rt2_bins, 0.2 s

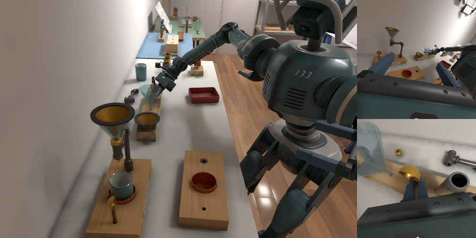R 379 -527 71, 72 4 -69, 6 -100 0, 9. L 331 283 344, 40 -92 -7, -91 -40 6, 110. Base. Camera 796 559 669, -39 -75 -53, -90 44 3

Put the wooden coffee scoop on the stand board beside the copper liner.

0 128 128 147 128 128 128 254 128 128 128 128 128 128 0 128 128 128
